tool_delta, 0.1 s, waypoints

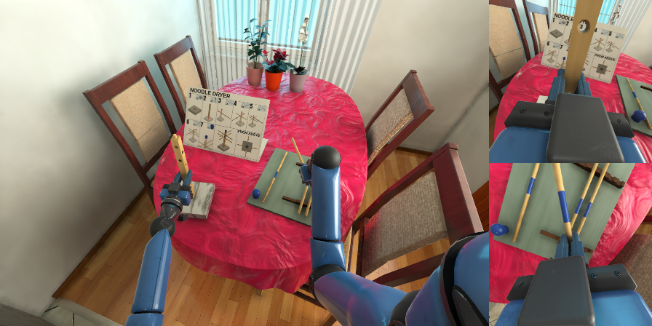R 243 636 550, 7 90 42, 98 -14 14, 8. L -219 616 564, 12 0 99, 99 0 -12, 23. Base. Head -14 45. Camera 782, 0 70 71, 100 0 0

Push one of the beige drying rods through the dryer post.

R510479488502504485492 L500500500500500501477 B500500501
